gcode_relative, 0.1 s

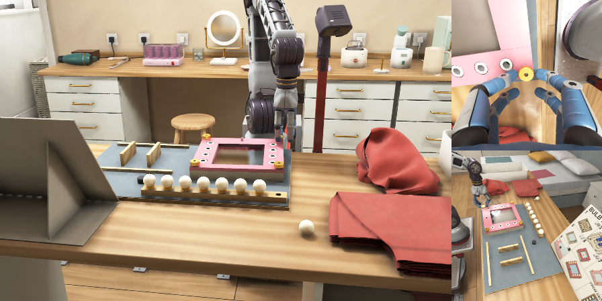R 539 71 868, 0 0 -100, -100 7 0, 28, tips 18 -22 146, 18 22 147, -18 22 147, -18 -22 146. Base. Camera 1786 86 1314, -92 -15 -37, -15 99 -2

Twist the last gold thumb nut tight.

G91 G1 X0.0 Y0.0 Z0.0 A0.0 B0.0 C0.0 S22.7
M100 (thumb) 0.0 4.4 -0.1
M100 (index) 0.0 -4.0 0.0
M100 (middle) 0.0 -3.0 0.0
M100 (ring) 0.0 4.0 -0.1
